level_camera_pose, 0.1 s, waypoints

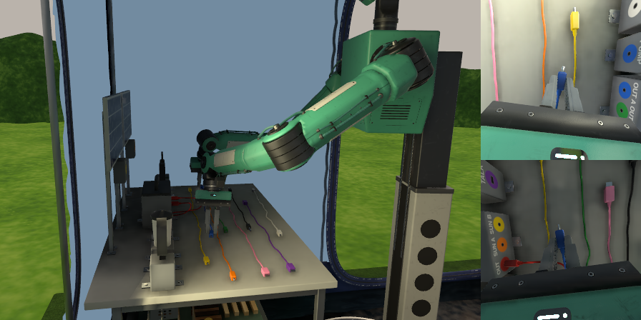R -153 424 1567, -14 93 33, 96 4 28, 13. L -81 455 1136, -2 94 -34, -100 -4 -5, 13. Base. Camera 509, 0 20 98, 100 -2 0
R462606642486593533596504528013 L480614534498594466400496495013 B500500500

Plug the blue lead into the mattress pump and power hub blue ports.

R467602634479594527591508541000 L479611533489595469401492509000
